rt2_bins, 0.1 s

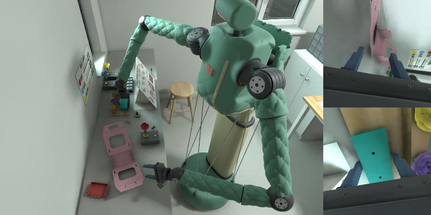R 487 -626 30, 0 0 -100, 89 -45 0, 72. L 631 47 75, 60 -73 -33, -8 -46 88, 60. Base. Camera 883 675 1244, -36 -62 -69, -86 51 -1

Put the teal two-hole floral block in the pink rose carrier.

0 128 128 128 128 128 128 133 128 128 128 128 128 128 117 128 128 128
